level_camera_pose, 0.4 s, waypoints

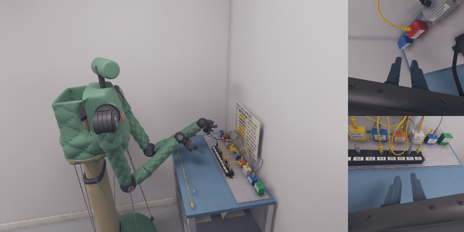R 149 985 1427, 80 57 -18, 8 -39 -92, 21. L 276 959 1733, 50 62 61, -43 79 -44, 21. Base. Camera 1135, -3 42 91, 100 7 0
R537746607580557482508461408021 L569740683550562561457579456021 B500500500

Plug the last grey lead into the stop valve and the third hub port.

R525740594558567454514435425021 L553740687526563573440570461021
